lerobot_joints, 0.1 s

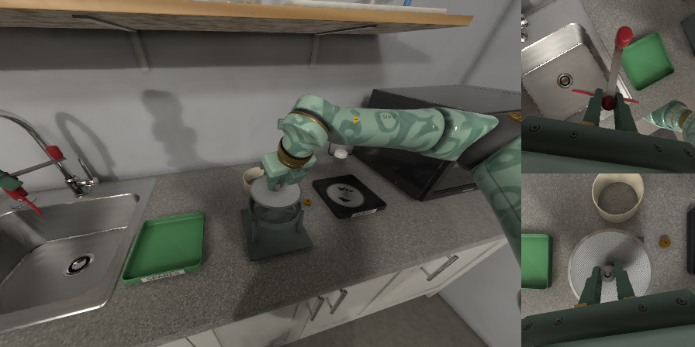R joints 109 45 -91 119 -130 97 34, 490 -153 188, 40 9 -91, 20 -98 -1, 21. L joints 118 64 -87 89 -113 114 -52, 515 368 281, 24 -23 -94, -68 -74 1, 19. Torso joints 336. Base. Head -15 35. Camera 152 -22 479, 79 -20 -58, -25 -97 0
{"right_j1.pos": 109.4, "right_j2.pos": 44.8, "right_j3.pos": -90.7, "right_j4.pos": 118.7, "right_j5.pos": -129.6, "right_j6.pos": 97.4, "right_j7.pos": 34.3, "right_grip.pos": 19, "left_j1.pos": 117.7, "left_j2.pos": 64.2, "left_j3.pos": -86.6, "left_j4.pos": 89.0, "left_j5.pos": -113.0, "left_j6.pos": 114.2, "left_j7.pos": -52.0, "left_grip.pos": 17, "t1.pos": 336.4, "forward.pos": 0.0, "left.pos": 0.0, "turn_left.pos": 0.0, "pan.pos": -14.6, "tilt.pos": 35.4}

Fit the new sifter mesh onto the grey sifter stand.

{"right_j1.pos": 106.7, "right_j2.pos": 44.3, "right_j3.pos": -92.1, "right_j4.pos": 118.5, "right_j5.pos": -131.4, "right_j6.pos": 95.9, "right_j7.pos": 35.3, "right_grip.pos": 0, "left_j1.pos": 117.8, "left_j2.pos": 64.2, "left_j3.pos": -86.6, "left_j4.pos": 89.0, "left_j5.pos": -113.0, "left_j6.pos": 114.2, "left_j7.pos": -52.0, "left_grip.pos": 0, "t1.pos": 336.4, "forward.pos": -0.1, "left.pos": 0.1, "turn_left.pos": 0.0, "pan.pos": -14.6, "tilt.pos": 35.5}
